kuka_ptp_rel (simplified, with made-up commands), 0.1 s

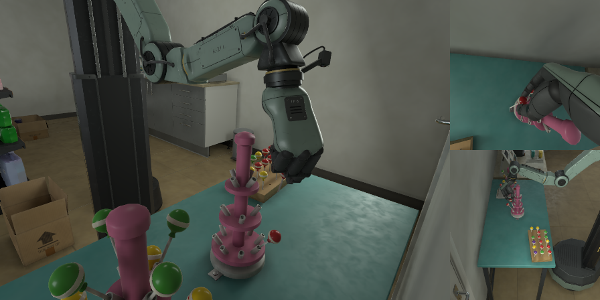R joints -12 34 75 -3 -97 32, 686 149 209, -38 21 -90, 86 -29 -43, 11, tips 19 34 148, 21 74 150, 8 54 76, -14 51 68. Torso joints 794. Base. Camera 993 -219 418, -77 54 -35, 57 82 3

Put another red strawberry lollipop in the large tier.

PTP_REL {A1 2.83, A2 2.21, A3 -4.74, A4 1.71, A5 1.85, A6 -2.93}
GRIP(0.0)
